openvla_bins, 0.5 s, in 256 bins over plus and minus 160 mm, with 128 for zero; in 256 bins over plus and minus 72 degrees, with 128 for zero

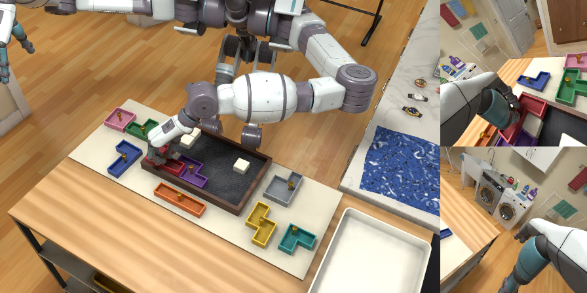R -600 -247 1220, -2 65 76, -27 73 -63, 119, tips 21 -14 152, 30 130 154, 6 130 155. L -172 28 1295, -5 63 78, 91 -29 30, 4, tips 22 -45 153, 33 -70 155, 8 -69 154. Base. Camera 1092, 2 -65 -76

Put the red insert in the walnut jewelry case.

128 128 128 128 128 128 255 128 128 128 128 128 128 128 128 128 128 135 136 128 128 128 0 128 128 128 128 128 128 128 128 128 128 128 128
